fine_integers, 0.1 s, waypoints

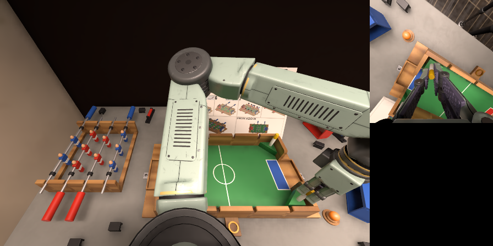R 388 -333 128, 0 0 -100, -53 85 0, 10. Base. Head 0 46. Camera 236 0 547, 69 0 -72, 0 -100 0
38776,-33340,12753,8580,-30204,3,997,0,0,0,-7,8041

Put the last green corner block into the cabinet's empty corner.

38010,-34247,11014,8429,-30269,13,0,-1,-1,0,50,7926
